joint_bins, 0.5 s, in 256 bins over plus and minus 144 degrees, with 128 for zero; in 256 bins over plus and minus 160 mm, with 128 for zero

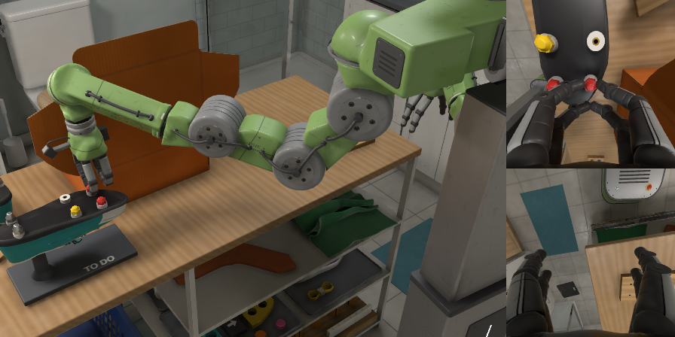R joints 24 -30 83 62 114 155 1, 416 -342 113, 0 0 -100, 0 100 0, 126, tips 18 -74 147, 18 74 147, -18 74 147, -18 -74 147. L joints 49 36 56 14 130 139 -96, 458 608 185, 0 -7 -100, 100 8 0, 14, tips 19 14 146, 18 -16 147, -18 -6 144, -18 6 143. Torso joints 747. Base. Camera -613 790 982, 71 -38 -59, -47 -88 1

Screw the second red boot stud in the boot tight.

128 128 128 128 128 128 128 255 128 128 128 128 128 128 128 128 128 128 128 128 128 128 128 128 127 129 123 0 129 132 129 128 122 130 128 126 129 128 130 129 128 128 128 128
